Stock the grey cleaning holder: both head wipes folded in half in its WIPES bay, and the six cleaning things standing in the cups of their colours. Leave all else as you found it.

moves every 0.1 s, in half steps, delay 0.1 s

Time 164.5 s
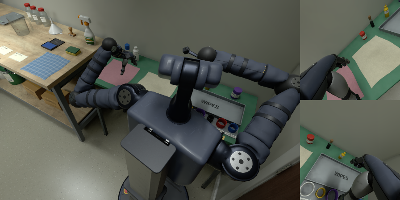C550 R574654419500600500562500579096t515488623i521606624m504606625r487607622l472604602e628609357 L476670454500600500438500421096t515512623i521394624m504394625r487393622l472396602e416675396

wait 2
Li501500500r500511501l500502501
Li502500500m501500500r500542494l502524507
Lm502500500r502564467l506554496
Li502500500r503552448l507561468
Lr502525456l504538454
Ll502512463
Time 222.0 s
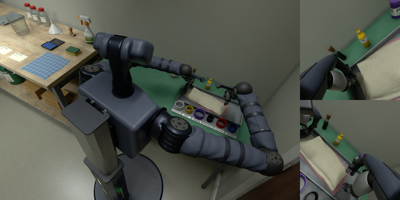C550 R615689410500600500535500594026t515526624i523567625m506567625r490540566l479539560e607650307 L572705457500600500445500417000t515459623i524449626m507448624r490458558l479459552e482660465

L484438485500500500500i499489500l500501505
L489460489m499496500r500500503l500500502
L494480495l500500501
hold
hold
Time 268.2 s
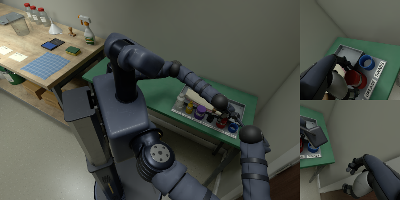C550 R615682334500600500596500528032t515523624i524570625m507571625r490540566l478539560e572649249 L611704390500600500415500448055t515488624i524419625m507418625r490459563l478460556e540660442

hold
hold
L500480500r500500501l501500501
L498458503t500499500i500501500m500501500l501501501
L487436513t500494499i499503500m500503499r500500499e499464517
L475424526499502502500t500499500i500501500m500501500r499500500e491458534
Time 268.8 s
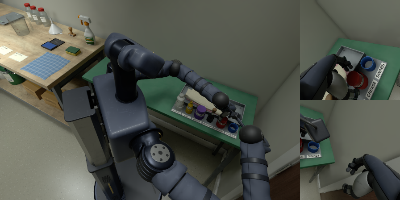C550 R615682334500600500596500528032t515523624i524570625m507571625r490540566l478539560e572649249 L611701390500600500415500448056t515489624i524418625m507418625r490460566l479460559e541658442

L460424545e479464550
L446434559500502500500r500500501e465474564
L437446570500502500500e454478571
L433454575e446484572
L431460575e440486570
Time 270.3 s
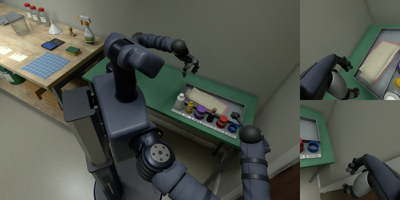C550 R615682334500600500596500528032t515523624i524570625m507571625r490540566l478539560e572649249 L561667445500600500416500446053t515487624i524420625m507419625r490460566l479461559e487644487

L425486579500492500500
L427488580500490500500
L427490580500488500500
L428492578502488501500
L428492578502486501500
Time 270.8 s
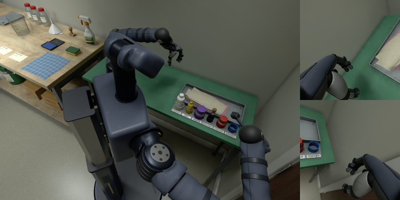C550 R615682334500600500596500528032t515523624i524570625m507571625r490540566l478539560e572649249 L541664467500600500421500438053t515487624i524420625m507419625r490460566l479461559e453641488

L427494580500486500500
L427494580500484500500e404486460
L427496580500484500500e417492457
L428498581500484500500
L427500580500482500500
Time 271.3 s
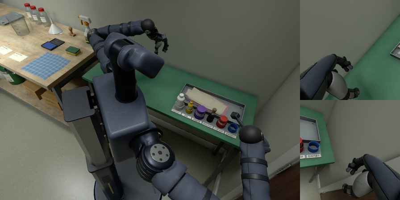C550 R615682334500600500596500528032t515523624i524570625m507571625r490540566l478539560e572649249 L521662488500600500430500428053t515487624i524420625m507419625r490460566l479461559e426636478

L428502578500480500500
L427504580502480501500
L427506580502478501500e465500470
L427506580500478500500
L428508578500478500500
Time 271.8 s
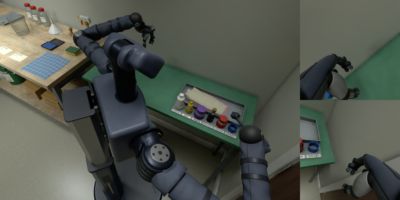C550 R615682334500600500596500528032t515523624i524570625m507571625r490540566l478539560e572649249 L501663510500600500445500417053t515487624i524420625m507419625r490460566l479461559e412634468

L428512578502476501500
L428516578502474501500
L428520578500474500500e492500491
L429522577500474500500e497504498
L431530575502474501500e500502500
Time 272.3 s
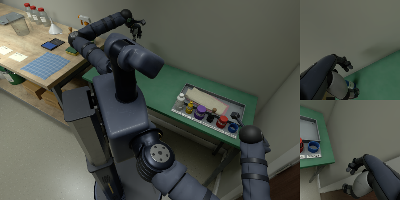C550 R615682334500600500596500528032t515523624i524570625m507571625r490540566l478539560e572649249 L481667532500600500465500406053t515487624i524420625m507419625r490460566l479461559e408633463

L435538573502474501500e505504507
L442550564502476501500e507504508
L455556551503482500500
L471554531502488501500
L487540513500494500500
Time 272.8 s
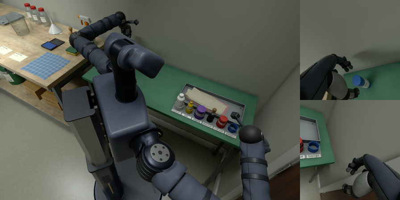C550 R615682334500600500596500528032t515523624i524570625m507571625r490540566l478539560e572649249 L465678550500600500486500401053t515487624i524419625m507419625r490460566l479461559e409634464

L498522503
L500506500
hold
hold
hold
L500510500
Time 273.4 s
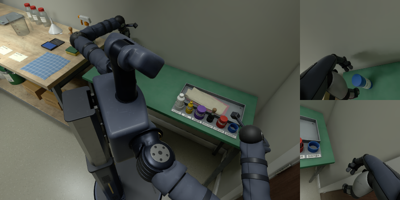C550 R615682334500600500596500528032t515523624i524570625m507571625r490540566l478539560e572649249 L463684552500600500489500401053t515487624i524420625m507419625r490460566l479461559e409634465

L500524500
L502536501
L503540500t500496500i500504500m500504500
L501534498t500488500i500512500m500512500
L498524499t500488500m500512500
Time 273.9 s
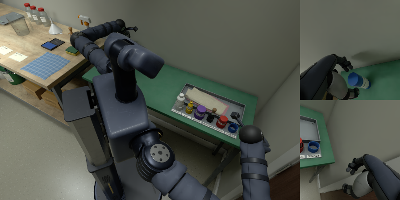C550 R615682334500600500596500528032t515523624i524570625m507571625r490540566l478539560e572649249 L463691552500600500489500401052t515487624i524420625m507419625r490460566l479461559e410635465

L498512499t500498500i500501500m500501500
L500504500t500493499i499502500m499503499r500500498l500500499
Lt501489497i499504499m499505498r500500497l500500497
Lt501487497i499507499m500507498l501500497
Lt501489498i500507499m500506499r500500497
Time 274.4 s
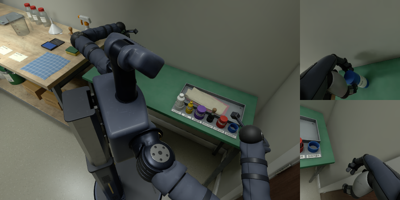C550 R615682334500600500596500528032t515523624i524570625m507571625r490540566l478539560e572649249 L463694552500600500489500401032t515476624i523429625m506429625r490460565l479461558e410635465

Lm500506498r500500497l501499497
L500496500
L501480498r500500497
L507462495m500505499r500500497l500500498
L529450477500504500500e497504498
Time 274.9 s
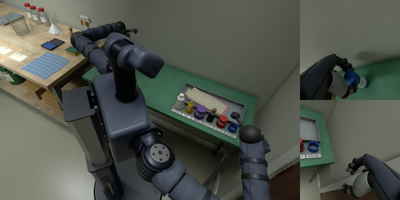C550 R615682334500600500596500528032t515523624i524570625m507571625r490540566l478539560e572649249 L463692552500600500489500401030t515476624i524430625m506430625r490460561l479460554e410635465

L553446458500510500500t501488497i499505499r500499497l500499498
L572452444500514500500
L582464438500514500500
L586470433500516500500r499499499l500499499
L587474431500516500500
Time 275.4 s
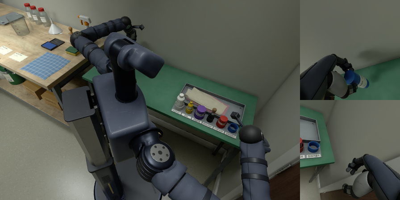C550 R615682334500600500596500528032t515523624i524570625m507571625r490540566l478539560e572648249 L476681542500600500482500402030t515475624i524430625m506430625r491459557l479459552e410634466

L586478430500516500500
L586480430498516499500t501489498r500498499e532510528
L584482429497516500500
L584482429498516499500
L583484428500516500500
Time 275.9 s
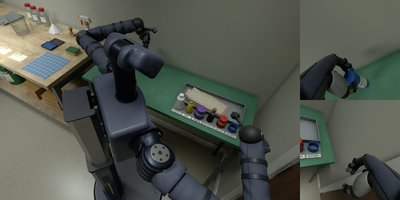C550 R615682334500600500596500528032t515523624i524570625m507571625r490540566l478539560e572649249 L501674521500600500466500406030t515475624i524430625m506430625r490457556l478458551e417635472

L584486426500516500500
L584488426500516500500
L582488425498516499500
L581490423497516500500
L582490422499516502500
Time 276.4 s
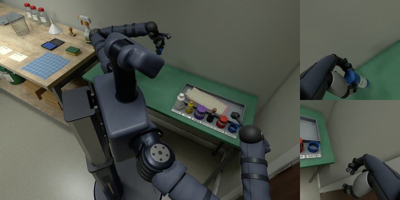C550 R615682334500600500596500528032t515523624i524570625m507571625r490540566l478539560e572649249 L524670501500600500452500412030t515475624i524430625m506430625r490457556l478458551e432638481

L582490422500516500500
L580490421500518500500
L579492422500518500500e599508520
L577492421498516499500e600500512
L577492418498516499500
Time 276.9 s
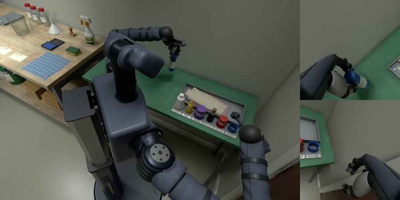C550 R615682334500600500596500528032t515523624i524570625m507571625r490540566l478539560e572648249 L544668482499600500440500420030t515475624i524430625m506430625r490457556l478458551e458642489

L577494418500516500500
L577496418500516500500
L576496417500516500500
L574496416501516498500
L574496416500516497500e597494467
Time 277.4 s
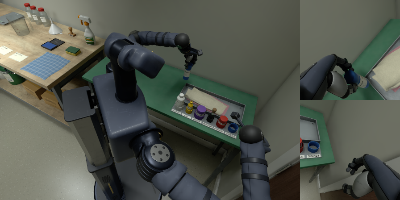C550 R615682334500600500596500528032t515523624i524570625m507571625r490540566l478539560e572649249 L567666458499600500428499431030t515475624i524430625m506430625r490457556l478458551e488642487

L572498414498516499500e592490463
L572498414500516500500
L571500413500516500500
L571500413498516499500
L568504414500516497500
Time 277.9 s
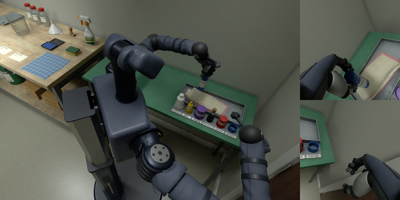C550 R615682334500600500596500528032t515523624i524570625m507571625r490540566l478539560e572649249 L587666434499600500418499442030t515475624i524430625m506430625r490457556l478458551e513641476

L568504414501516498500
L569504412500516500500e568494434
L568506411498516499500e559492432
L566510410500516497500e557496428
Re500502500 L565512411500516497500e552498424
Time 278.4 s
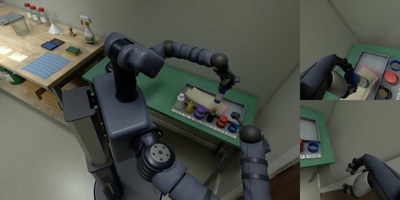C550 R615682334500600500596500528032t515523624i524570625m507571625r490540566l478539560e572648249 L606667410499600500410499455030t515475624i524430625m506430625r490457556l478458551e533640458

L565516411498516499500e546502422
L562522414498516499500e542504421
L555532421500514497500e534506428
L544542435500512497500e525514439
L526546464
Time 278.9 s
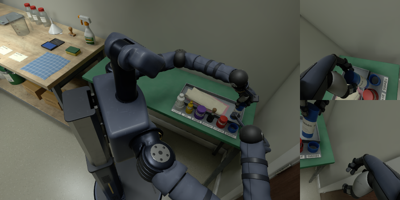C550 R615682334500600500596500528032t515523624i524570625m507571625r490540566l478539560e572648249 L623673386499600500405499469030t515475624i524430625m506430625r490457556l478458551e545640437

L510540490
L500524503
hold
hold
hold
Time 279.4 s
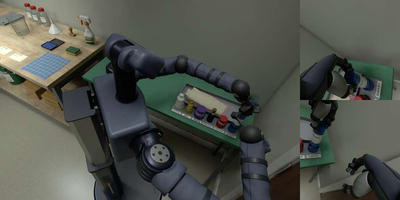C550 R615682334500600500596500528032t515523624i524570625m507571625r490540566l478539560e572649249 L627681382500600500404500472030t515475624i524430625m506430625r490457556l478458551e546645433

L500514500
L499530502
L498540503
L499538502
L498536499
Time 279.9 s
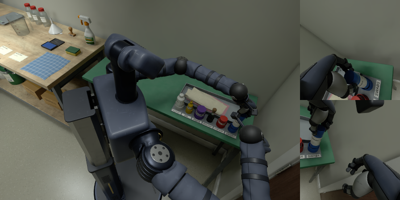C550 R615682334500600500596500528032t515523624i524570625m507571625r490540566l478539560e572649249 L626686382500600500404500472030t515475624i524430625m506430625r490457556l478458551e546648433

L500530500t500492498i499505499m500504499
L500518500t500497500i500502500m500501500
L499506502502500501500t500501500i500499500m500499500
Lt500502500i500498500m500498500
L500500500t500503500i500496500m500496500
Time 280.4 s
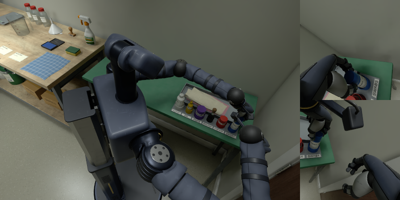C550 R615682334500600500596500528032t515523624i524570625m507571625r490540566l478539560e572649249 L626693382500600500404500472032t515477625i524430626m506429626r490457556l478458551e546651433

Lt500504500i500495500m500496500
Lt500508500i500492500m500493500r500502503l500500503
Li500494500r500501503l500501503
Lr500502506l501502506
Lr500501503l500501504
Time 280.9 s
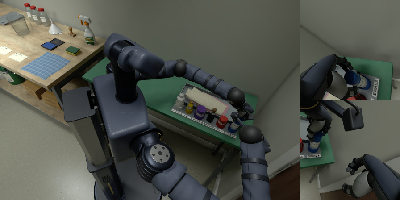C550 R615682334500600500596500528032t515523624i524570625m507571625r490540566l478539560e572649249 L626693382500600500404500472048t515484624i524421626m506422626r490458558l478459553e546651433

Ll500500503
Lr500500502l500500502
hold
Lr500500502
Lr500500502l500500501
L500496500r500500502
L500480500
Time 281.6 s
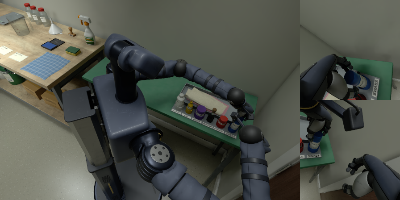C550 R615682334500600500596500528032t515523624i524570625m507571625r490540566l478539560e572649249 L626693382500600500404500472051t515486624i524420626m506420626r490459564l478460559e546651433

L496460499t500504500i500496500m500496500r500501501l501501501
L484444495t500512500i500488500m500488500r500501501e499468507
L466436491t500520500i500480500m500480500e499466512
L444440484t500522499i499480499m500478500e494470521
L431452481
